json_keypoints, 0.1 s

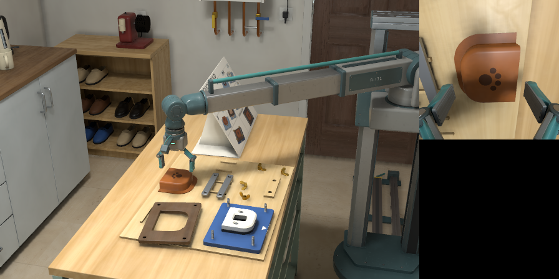R 545 -765 66, 0 0 -100, -3 -100 0, 96. Base. Camera 2163 -218 996, -87 -23 -43, -25 97 -2
{"arm": {"points": [544.7, -765.2, 186.3, 546.7, -707.2, 66.4, 543.2, -823.1, 66.3]}, "base": [0.0, 0.0, 0.000]}

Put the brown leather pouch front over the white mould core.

{"arm": {"points": [544.8, -765.1, 182.3, 546.7, -707.2, 62.3, 543.3, -823.1, 62.3]}, "base": [-0.2, 0.1, 0.000]}
